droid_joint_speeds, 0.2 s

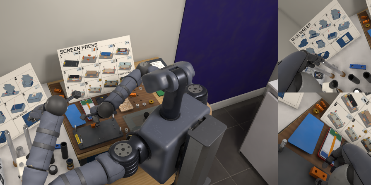R joints 79 11 -98 110 45 -105 120, 459 13 48, 1 0 -100, 92 -39 1, 13, tips 15 27 124, 15 67 125, 6 43 74, -10 41 65, -22 39 59. L joints 85 78 -43 131 88 -100 49, 400 310 321, 0 0 -100, -100 0 0, 96, tips 15 12 123, 21 -106 124, 4 -106 125, -13 -107 122, -28 -104 102. Torso joints 638. Base. Camera -375 743 1311, 45 -57 -68, -74 -67 7

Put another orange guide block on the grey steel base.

[0.18, 0.18, 0.09, -0.09, 0.15, 0.14, -0.48, 0.86, 0.000, 0.000, 0.000, 0.000, 0.000, 0.000, 0.000, 0.000, 0.000, 0.000, -0.002, 0.005, 0.000, 0.000, 0.000, 0.00, -0.01, 0.00, 0.00, -0.01, -0.01, 0.01, 0.00, 0.000, 0.000, 0.000, 0.000, 0.000, 0.000, 0.000, 0.000, 0.000, 0.000, 0.000, 0.000, 0.000, 0.000, 0.000, 0.000, 0.000, 0.000, 0.00]
